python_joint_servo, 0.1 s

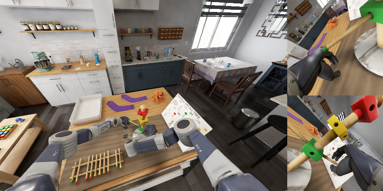R joints -8 64 -117 65 20 -105 120, 526 -64 1056, 33 -47 -82, 76 -37 53, 19, tips 15 31 124, 24 64 125, 6 65 124, -10 40 66, -22 39 60. L joints 24 59 -105 36 100 -16 -23, 657 158 948, 7 -4 -100, -89 45 -8, 26, tips 15 -26 124, 24 -67 125, 6 -67 125, -10 -40 66, -21 -39 60. Torso joints 835. Base. Head 0 37. Camera 122 1 1710, 79 0 -61, 0 -100 0
right.servo_j([-0.139, 1.118, -2.044, 1.141, 0.357, -1.830, 2.099])
right.gripper.move(0.019)
right.move_thumb(0.015, 0.031, 0.124)
right.move_index(0.024, 0.064, 0.125)
right.move_middle(0.006, 0.065, 0.124)
right.move_ring(-0.010, 0.040, 0.066)
right.move_little(-0.022, 0.039, 0.060)
left.servo_j([0.410, 1.036, -1.832, 0.630, 1.744, -0.285, -0.407])
left.gripper.move(0.026)
left.move_thumb(0.015, -0.026, 0.124)
left.move_index(0.024, -0.067, 0.125)
left.move_middle(0.006, -0.067, 0.125)
left.move_ring(-0.010, -0.040, 0.066)
left.move_little(-0.021, -0.039, 0.060)
torso.move(0.835)
base.move(0.000, 0.000, 0.000)
head.move(0.001, 0.650)

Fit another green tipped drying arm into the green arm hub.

right.servo_j([-0.140, 1.115, -2.045, 1.133, 0.354, -1.823, 2.100])
right.gripper.move(0.012)
right.move_thumb(0.015, 0.037, 0.122)
right.move_index(0.023, 0.060, 0.124)
right.move_middle(0.006, 0.062, 0.123)
right.move_ring(-0.010, 0.041, 0.064)
right.move_little(-0.022, 0.039, 0.058)
left.move_thumb(0.015, -0.027, 0.124)
left.move_index(0.023, -0.067, 0.125)
